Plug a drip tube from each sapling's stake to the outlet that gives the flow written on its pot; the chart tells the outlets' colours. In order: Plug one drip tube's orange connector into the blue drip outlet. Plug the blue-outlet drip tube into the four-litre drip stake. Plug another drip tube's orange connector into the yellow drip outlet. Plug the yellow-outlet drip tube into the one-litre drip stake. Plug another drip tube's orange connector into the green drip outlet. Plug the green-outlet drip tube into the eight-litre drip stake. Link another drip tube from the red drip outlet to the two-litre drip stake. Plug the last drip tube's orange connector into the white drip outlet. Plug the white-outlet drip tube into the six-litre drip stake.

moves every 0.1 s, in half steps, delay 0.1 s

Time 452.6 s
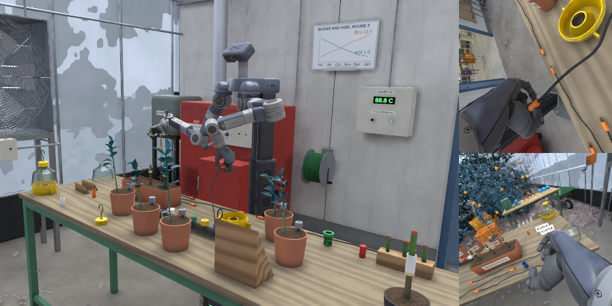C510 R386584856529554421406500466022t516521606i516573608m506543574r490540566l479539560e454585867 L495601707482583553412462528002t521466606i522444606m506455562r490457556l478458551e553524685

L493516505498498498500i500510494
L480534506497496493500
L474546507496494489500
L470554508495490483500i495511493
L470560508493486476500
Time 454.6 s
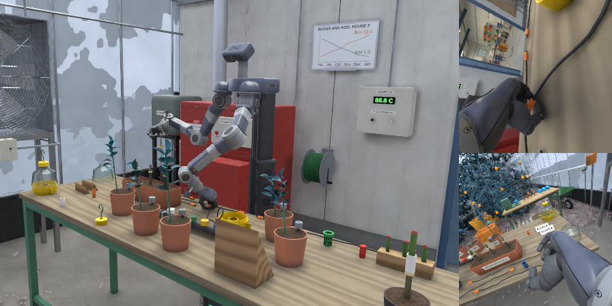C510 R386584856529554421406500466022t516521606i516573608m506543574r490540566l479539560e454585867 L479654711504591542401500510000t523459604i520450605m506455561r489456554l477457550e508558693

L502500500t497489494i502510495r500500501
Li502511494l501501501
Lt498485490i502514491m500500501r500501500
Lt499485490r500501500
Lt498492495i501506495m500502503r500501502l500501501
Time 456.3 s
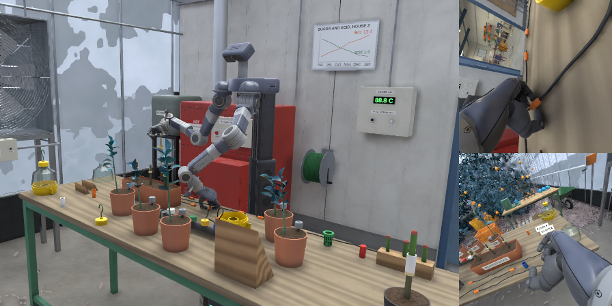C510 R386584856529554421406500466022t516521606i516573608m506543574r490540566l479539560e454585867 L479654711504591542401500510010t518471607i517435608m506457575r490460566l479461559e508558693

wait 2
L500500492513502498500t500496500i501505500
L499500485525502497500
L500500490519502498500t500496500i501505500
Li501505500
Li500505500
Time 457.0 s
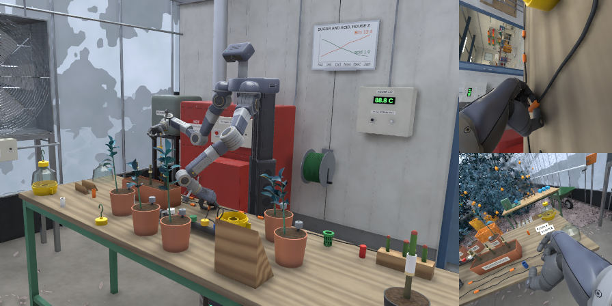C510 R386584856529554421406500466022t516521606i516573608m506543574r490540566l479539560e454585867 L479654709506585552401500512004t518467607i518440608m506457575r490460566l479461559e505559695

Lt500503500i500501500
Lt501494496i501507496m500500498r500500498l500500499
Lt502484491i503514491m500500497r500500497l500500497
Lt502481489i503515489m500500497
Lt501488494i502511494m500500497r500500497
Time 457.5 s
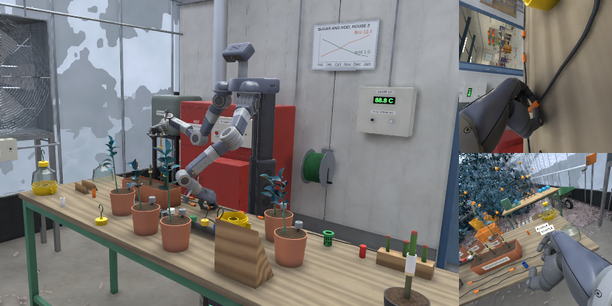C510 R386584856529554421406500466022t516521606i516573608m506543574r490540566l479539560e454585867 L479654709506585552401500512000t518465605i519443607m506457572r490460564l479460557e505560695

L504488501502500500500t501490496i502510496m500500497r500500497l501499498
L504470501504504501500m500500497l501499498
L501450504504506499500i502511494m500500497r500500497l501499498
L500434510506508499500m500500497r500500497l500500498e507464477
L501428516508510500500e509460477
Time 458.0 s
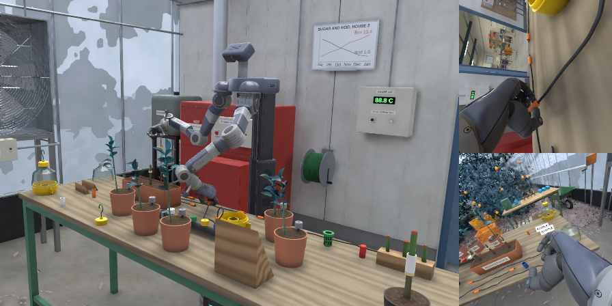C510 R386584856529554421406500466022t516521606i516573608m506543574r490540566l479539560e454585867 L479644710509583555401500516001t518465606i518442608m507457567r490460560l479459554e508554691

L502424523508512500500t502488494i503512493m500500497r500499497l500500498e508464481
L500426531507512497500t502486493i503515491m500500497e505464485
L500432541507512497500t501489494i501513492l500499498e493458486
L498436549507512497500t502486493i497514491m500499498r500499499e480456490
L497440555507510497500t503484491i500517488e473452492
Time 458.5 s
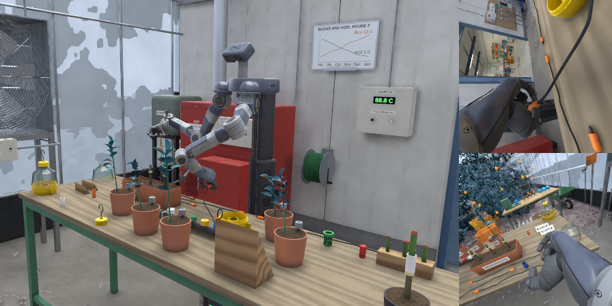C510 R386584856529554421406500466022t516521606i516573608m506543574r490540566l479539560e454585867 L479625719516580558404500527000t517465605i522443608m507456564r490459557l478459551e508543686

L497446555506508499500t504484492i500516489r499499499e472456496
L498452549506508499500t504489495i501512492m500499499r499499499l500499499e469456500
L500462541504506499500t503491496i501511494e471462502
L500472531504504499500r500498499e481478502
L500482518t501490495
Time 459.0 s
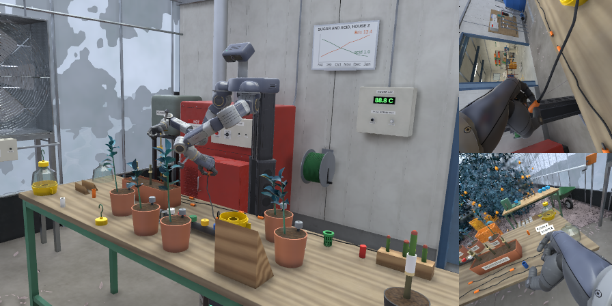C510 R386584856529554421406500466022t516521606i516573608m506543574r490540566l479539560e454585867 L478613732521577560406500533002t519465606i519443608m507455562r490458556l478458550e501532686

L502494509502502500500i502511493l500500501
hold
L502500500
hold
L501502496500496500500
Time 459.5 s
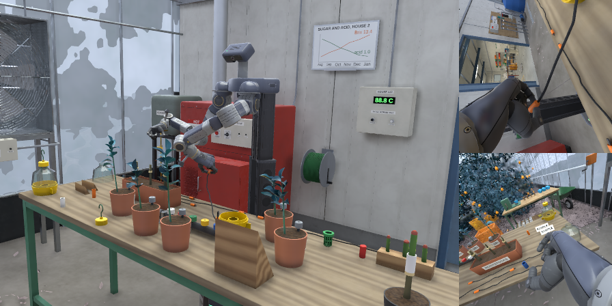C510 R386584856529554421406500466022t516521606i516573608m506543574r490540566l479539560e454585867 L478612732522576561406500534002t519465605i518443608m507455562r490456555l478458551e501532686

L502510490500490500500
L501518486500484500500
L502522480498478500500
L501526476498474500500
L501530474500468502500
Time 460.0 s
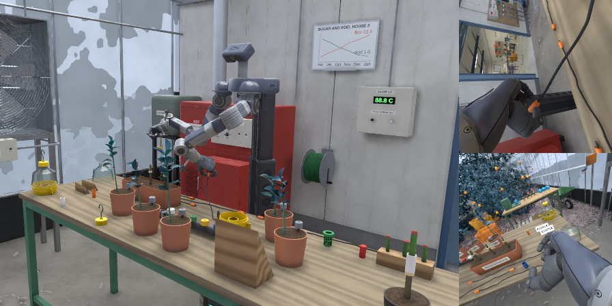C510 R386584856529554421406500466022t516521606i516573608m506543574r490540566l479539560e454585867 L477617728511577563402500517002t519465605i518443608m507455562r490456555l478458551e506535685

L501532474500466502500t501489495i503512492
L503532474498466500500t500490496i502511493
L503532476498466500500t501487494i503513491
L500534478498466502500i503513492l501500500
L502534480500466500500t502488495i503512493e524522503
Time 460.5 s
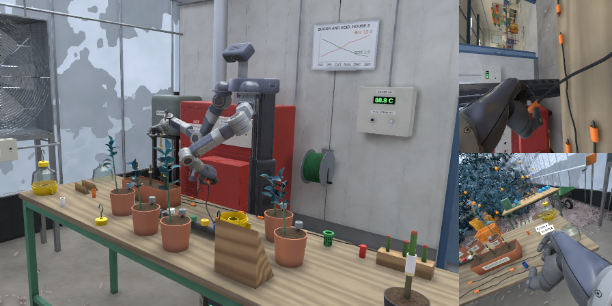C510 R386584856529554421406500466022t516521606i516573608m506543574r490540566l479539560e454585867 L476626721490577563401500485002t518465606i519443607m507455562r490456555l478458551e516542684

L504536480500466500500t501490496i502511494e524520503
L504540480498466502500
L504544482498466500500t501489495
L504552482498468500500t502488494i503512492
L503562484498472500500
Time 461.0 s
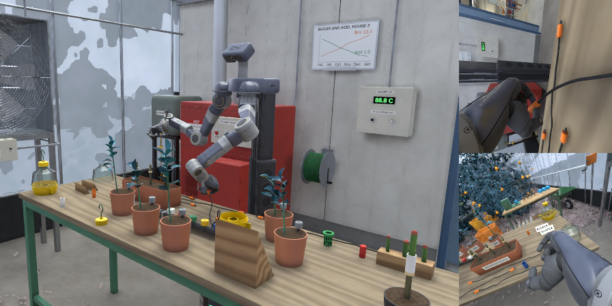C510 R386584856529554421406500466022t516521606i516573608m506543574r490540566l479539560e454585867 L476639715471578556411500454002t518466606i518443607m507455562r490456555l478458551e523550686

L503560486498478500500t502485492i503514490
L502554490498482500500t502483491i504516489
L501542494498486500500t502480489i504518487
L502528498498490500500t502484492i503515490
L502514500t501489495i502511493l500500499e493504503
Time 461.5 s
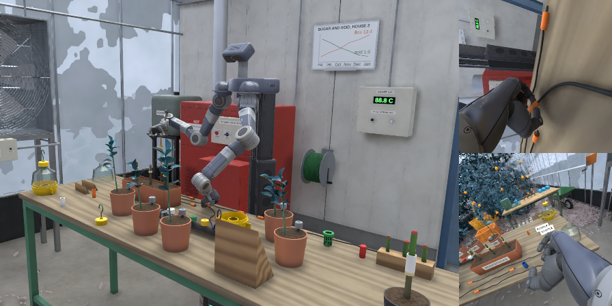C510 R386584856529554421406500466022t516521606i516573608m506543574r490540566l479539560e454585867 L476652712463579550420500440002t518465606i519443607m507455562r490456555l478458551e524559690

L502504500t501490496i502511494
hold
hold
Lt501495498i501506497
Lt500500499i500501500
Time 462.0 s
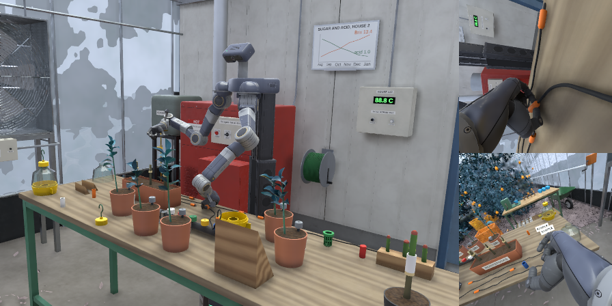C510 R386584856529554421406500466022t516521606i516573608m506543574r490540566l479539560e454585867 L476653712463579549420500440002t518466606i518443607m507455562r490456555l478458550e523558690

Lt500501500i500499500
Lt500503500i500497499
Lt500504500i500497499
Lt500507501i499493500m500501503r500501502l501501502
Lt500504500m500501506r500502506l500501503
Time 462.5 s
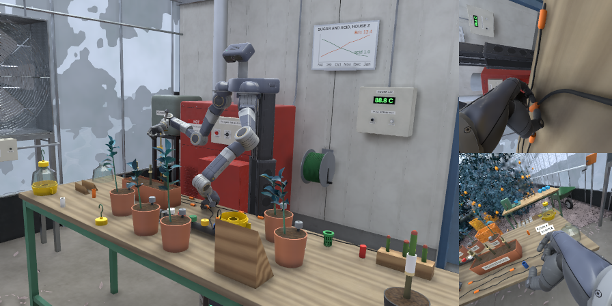C510 R386584856529554421406500466022t516521606i516573608m506543574r490540566l479539560e454585867 L476653712463579549420500440010t518471607i518438607m507455563r490457556l478458550e523558690

Lr500502504l501502506
Lm500500506r500502506l500501503
Li500499500m500500506r500501505l501502505
Lr500501505
Lm500500504r500500502l501501504
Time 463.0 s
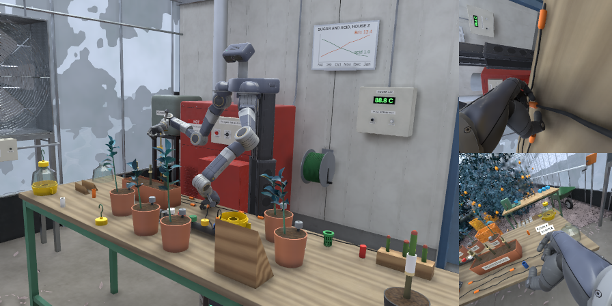C510 R386584856529554421406500466022t516521606i516573608m506543574r490540566l479539560e454585867 L476653712463579549420500440014t518473607i517433608m507456572r490460564l479461557e523558690

Lr500500502
hold
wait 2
L502494500
L502484500
L502472500
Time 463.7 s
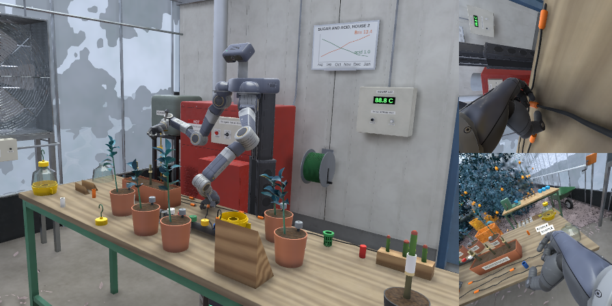C510 R386584856529554421406500466022t516521606i516573608m506543574r490540566l479539560e454585867 L476651712463579549420500440014t518473607i517433608m507456574r490460566l479461559e524557690

L502460500
L502448502
L502440500
L504452501e515468487
L504476503
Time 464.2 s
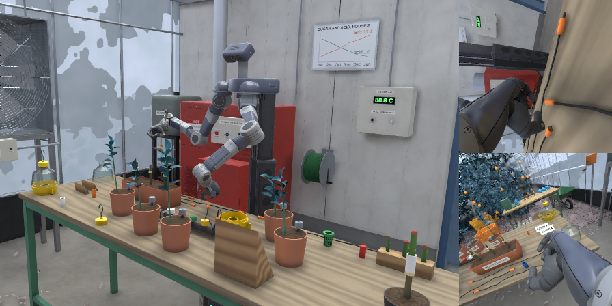C510 R386584856529554421406500466022t516521606i516573608m506543574r490540566l479539560e454585867 L476639712463579549420500440014t518473607i517433608m507456574r490460566l479461559e529549686

L502494502
hold
hold
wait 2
L502500498497502504500
L501502494492508509500
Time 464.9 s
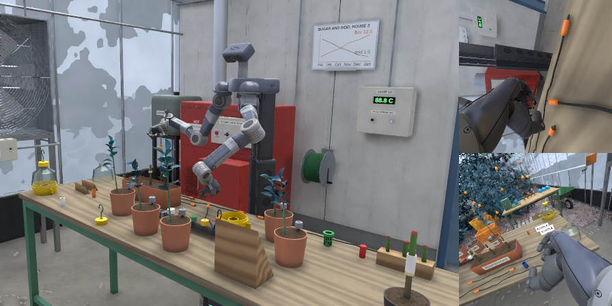C510 R386584856529554421406500466022t516521606i516573608m506543574r490540566l479539560e454585867 L476638712463579549420500440014t518473607i517433608m507456574r490460566l479461559e530549686

L501504486486518518500
L500506480478530528500
L497504473470542539500
L492498468464554546500
L486490467461564553500
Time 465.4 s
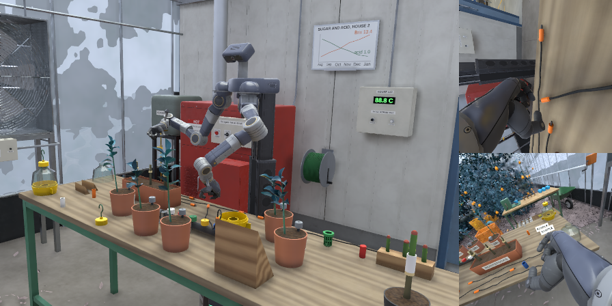C510 R386584856529554421406500466022t516521606i516573608m506543574r490540566l479539560e454585867 L475639707455577545411468467014t518473607i517433608m507456574r490460566l479461559e534543684

L479478471460576557500
L469464480457586561500e532454494
L463448492455594562500
L463436513453600560500
L463426533454600558500e538456504
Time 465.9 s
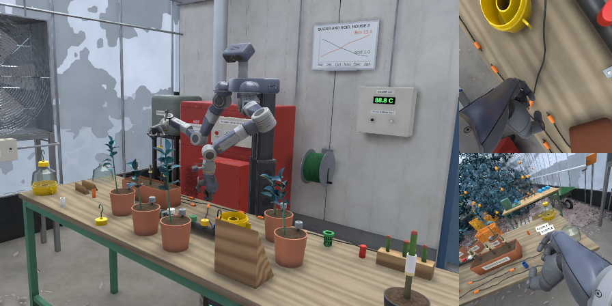C510 R386584856529554421406500466022t516521606i516573608m506543574r490540566l479539560e454585867 L466629702453569555452428550014t518473607i517433608m507456574r490460566l479461559e545532683

L467418552456600556500e536454505
L476416569458596555500e533458509
L486418579461590549500
L494422580467580544500
L501434576472566537500
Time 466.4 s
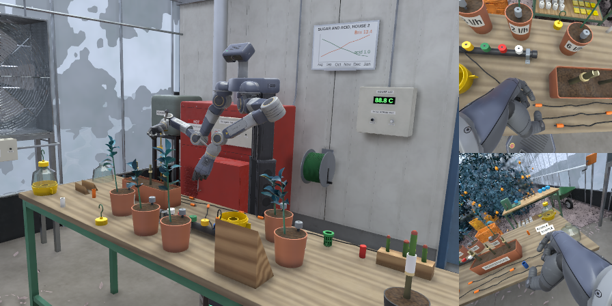C510 R386584856529554421406500466022t516521606i516573608m506543574r490540566l479539560e454585867 L460607719472573562550456575014t518473607i517433608m507456574r490460566l479461559e554520685

L505446566478552530500
L506460550485538523500
L506478530491522514500
L504492513497510505500
hold
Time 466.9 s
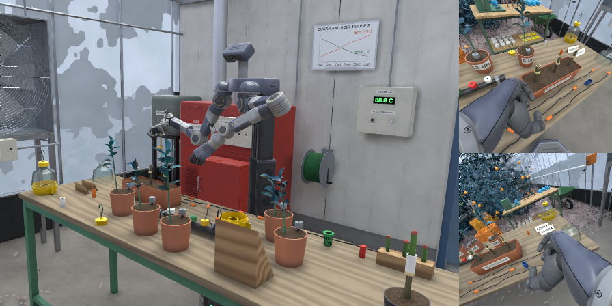C510 R386584856529554421406500466022t516521606i516573608m506543574r490540566l479539560e454585867 L461596733478578559582482555014t518473607i517433608m507456574r490460566l479461559e558517687

L502500500
hold
hold
L500498500500500502500
L492496498494506507500
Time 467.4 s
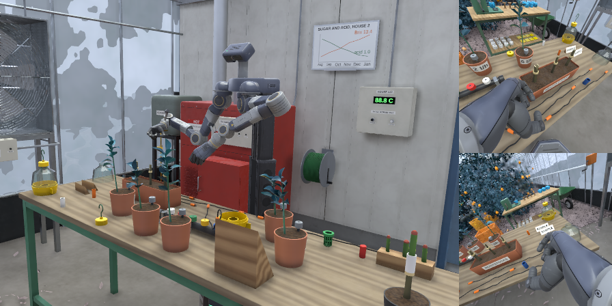C510 R386584856529554421406500466022t516521606i516573608m506543574r490540566l479539560e454585867 L461596733478578559582482554014t518473607i517433608m507456574r490460566l479461559e558517687

L480494496487514514500
L471494494482524521500
L463492492474534527500
L456488493466542536500
L451488498459550541500
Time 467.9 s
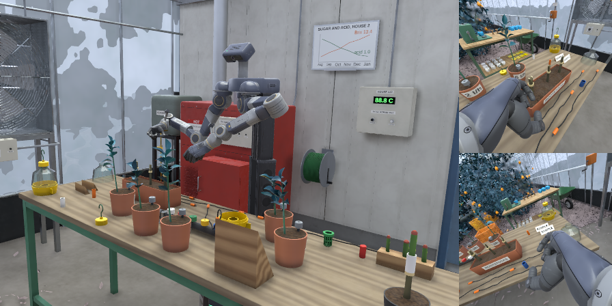C510 R386584856529554421406500466022t516521606i516573608m506543574r490540566l479539560e454585867 L452595730474584548595511531014t518473607i517433608m507456574r490460566l479461559e554520685

L453490503452558545500
L455492509447566550500
L462500517443572552500e461532490
L471510523440578553500e457536491
L483522525438582555500e453532492
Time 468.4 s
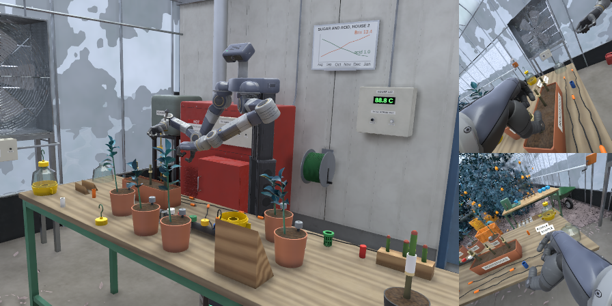C510 R386584856529554421406500466022t516521606i516573608m506543574r490540566l479539560e454585867 L439595733457586526573551454014t518473607i517433608m507456574r490460566l479461559e543527682

L497534524438586555500e454534495
L512548523439592551500e449538498
L525562517441594547500e447534499
L537572508447596542500e449532502
L548578495452598535500e444534505
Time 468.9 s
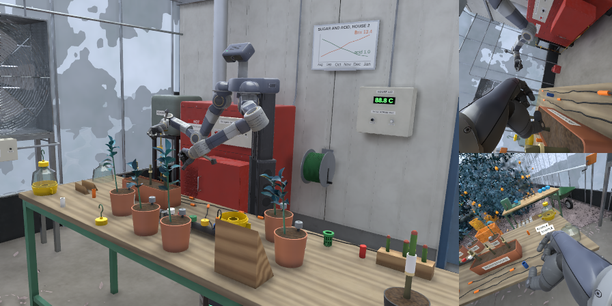C510 R386584856529554421406500466022t516521606i516573608m506543574r490540566l479539560e454585867 L442609738439574529482522404014t518473607i517433608m507456574r490460566l479461559e530536682

L557580483458596526500e445532507
L563576472466592518500e449526508
L566570464473588511500e453526511
L568560457479582504500e457526512
L565548452482574496500e461524512
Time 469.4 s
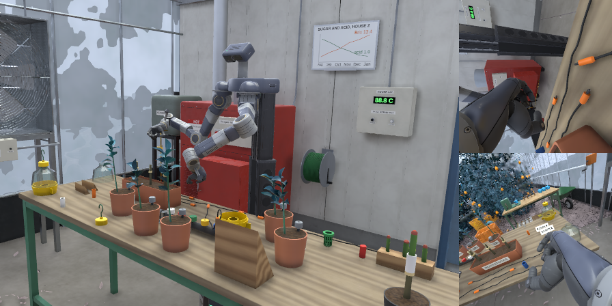C510 R386584856529554421406500466022t516521606i516573608m506543574r490540566l479539560e454585867 L460629730461576553413490451014t518473607i517433608m507456574r490460566l479461559e518544685

L559536451487564491500e463520513
L552526453492554488500e469514512
L545516460494544489500e473516511
L535508466496536489500e480514510
L527504477496526489500e482510509
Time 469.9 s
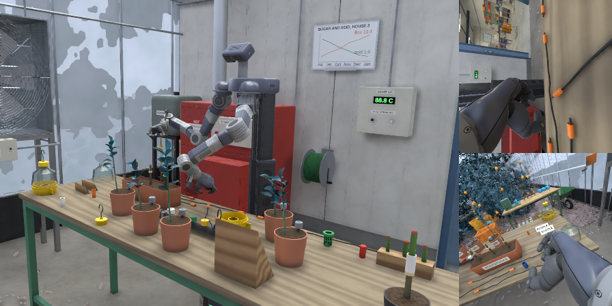C510 R386584856529554421406500466022t516521606i516573608m506543574r490540566l479539560e454585867 L474636718496581558400497498014t518473607i517433608m507456574r490460566l479461559e511549688

L517502485497516493500e487506505
L509500494
hold
hold
hold
L502516500500500498500
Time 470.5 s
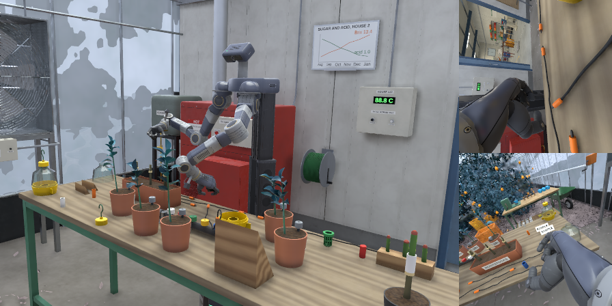C510 R386584856529554421406500466022t516521606i516573608m506543574r490540566l479539560e454585867 L477636716503582557400500506014t518473607i517433608m507456574r490460566l479461559e510550688

L500536500
L500550500502500500500
L500558500504502501500
L502554500
L504542501502500500500
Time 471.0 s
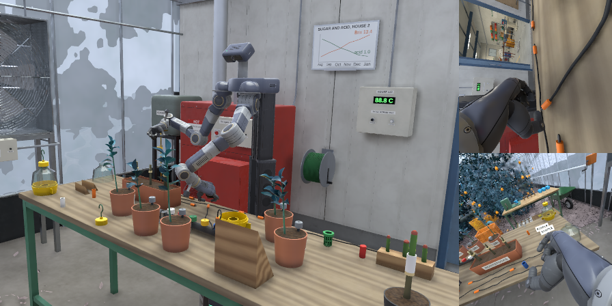C510 R386584856529554421406500466022t516521606i516573608m506543574r490540566l479539560e454585867 L477648716504580559400501506014t518473607i517433608m507456574r490460566l479461559e505558694

L504528501
L502516500500500500500
hold
hold
hold
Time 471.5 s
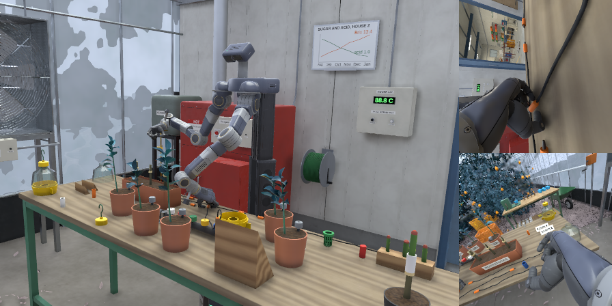C510 R386584856529554421406500466022t516521606i516573608m506543574r490540566l479539560e454585867 L477654716504580560400501506014t517473606i517433608m507456574r490460566l479461559e503560696

Lt500495500i500505500
hold
hold
Li500505500
hold
Lt500499500i500505500
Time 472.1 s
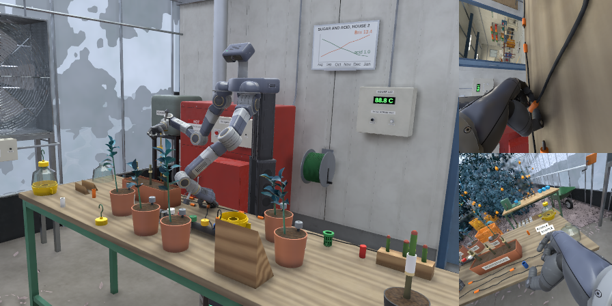C510 R386584856529554421406500466022t516521606i516573608m506543574r490540566l479539560e454585867 L477654716504580560400501506006t517468606i518438608m507456574r490460566l479461559e503560696

Lt500498500i500505500
Lt500497500
Lt501498499i501503499
Lt502489494i502511494m500500497r500500497l500500498
Lt503482489i504517488
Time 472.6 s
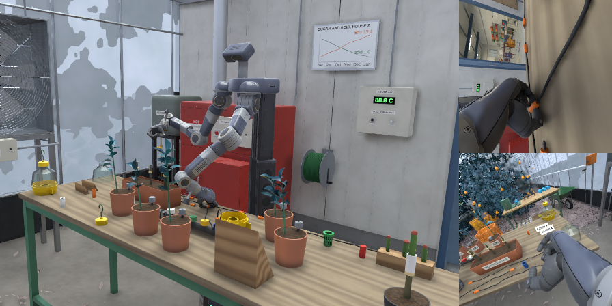C510 R386584856529554421406500466022t516521606i516573608m506543574r490540566l479539560e454585867 L477654715504580560400501506003t517467606i518441608m507456574r490460566l479461559e503560696

Lt502480488i504519487m500500497r500500497l501500497
Lt502480488i504520487m500500497r500500497l501499497
Lm500500497r500500497
Lt503481489i504520487m500500497r500500497l500500498
Lm500500497r500500497l500500498
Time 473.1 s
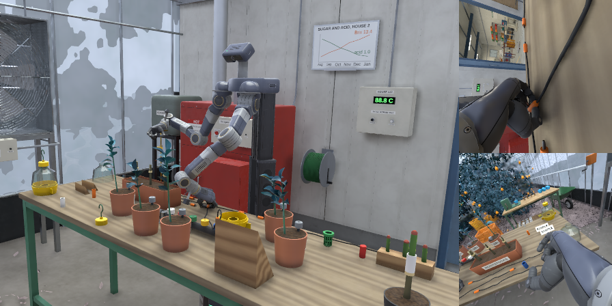C510 R386584856529554421406500466022t516521606i516573608m506543574r490540566l479539560e454585867 L477654716504580560400501506000t517464605i519442607m507456569r490460561l479460555e503560696

hold
Lm500500497r500499497l500499498
hold
Lt502485492i503517490m500500498
Lt501494497i501507497m500500501r500500501
Lt500501500i499500500r500501501l500501501
